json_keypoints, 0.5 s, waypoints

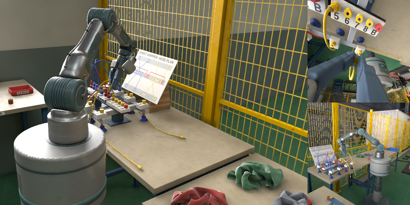R 375 442 1085, -44 -22 -87, 29 -95 9, 10. Base. Camera -186 -1114 1599, 44 83 -34, 89 -45 4
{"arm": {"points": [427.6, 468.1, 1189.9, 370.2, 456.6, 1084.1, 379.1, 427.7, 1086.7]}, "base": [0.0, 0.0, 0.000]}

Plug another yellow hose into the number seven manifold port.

{"arm": {"points": [492.5, 495.0, 1129.2, 437.2, 484.0, 1022.9, 442.2, 464.5, 1024.2]}, "base": [0.1, -0.7, 0.000]}
